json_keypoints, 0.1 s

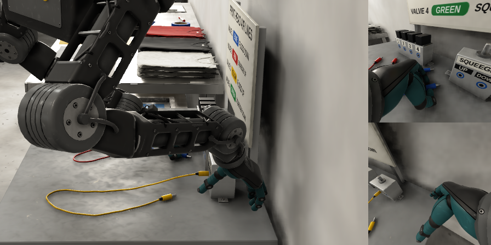R 241 -211 102, -3 53 -85, 90 -36 -26, 96, tips 15 -12 123, 21 106 124, 4 106 125, -13 107 122. L 438 210 -2, 21 -53 -82, -93 -36 -1, 10, tips 17 -29 106, 18 -65 108, 6 -43 74, -10 -40 65. Base. Camera -558 -1109 666, 57 76 -32, 80 -60 2
{"right": {"points": [244.8, -274.8, 203.5, 189.3, -190.0, 117.0, 293.2, -231.9, 87.0], "thumb": [14.9, -12.0, 123.1], "index": [21.1, 105.6, 124.2], "middle": [3.9, 106.3, 125.3], "ring": [-12.5, 106.7, 121.6]}, "left": {"points": [412.6, 273.8, 95.8, 424.1, 204.3, -2.6, 452.3, 215.1, -2.2], "thumb": [17.0, -29.0, 106.0], "index": [17.5, -64.9, 107.9], "middle": [6.3, -43.4, 73.8], "ring": [-10.0, -39.6, 65.1]}, "base": [0.0, 0.0, 0.000]}

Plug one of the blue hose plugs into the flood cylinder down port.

{"right": {"points": [244.7, -275.3, 203.7, 189.1, -190.5, 117.2, 293.0, -232.4, 87.2]}, "left": {"points": [411.4, 273.7, 91.4, 423.2, 203.7, -6.4, 449.5, 213.7, -6.3], "thumb": [17.6, -31.5, 106.0], "index": [18.0, -62.2, 107.9], "middle": [6.3, -43.3, 73.9], "ring": [-9.9, -39.9, 65.8]}, "base": [-0.1, -0.1, 0.000]}
